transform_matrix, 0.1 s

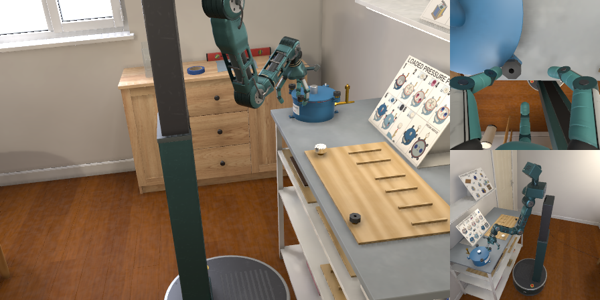R 372 279 123, 0 0 -100, -51 -86 0, 89, tips 0 -53 152, 46 26 152, -46 27 152. Base. Camera -77 -1428 782, 8 89 -45, 99 -12 -8
matrix: 0.860 -0.511 -0.004 0.372 -0.511 -0.860 0.001 0.279 -0.004 0.002 -1.000 0.123; gripper: 0.089; thumb: 0.000 -0.053 0.152; index: 0.046 0.026 0.152; middle: -0.046 0.027 0.152
base: 0.000 0.000 0.000

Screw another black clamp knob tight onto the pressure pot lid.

matrix: 0.859 -0.512 -0.003 0.395 -0.512 -0.859 0.003 0.295 -0.004 -0.001 -1.000 0.121; gripper: 0.090; thumb: 0.000 -0.054 0.152; middle: -0.046 0.026 0.153
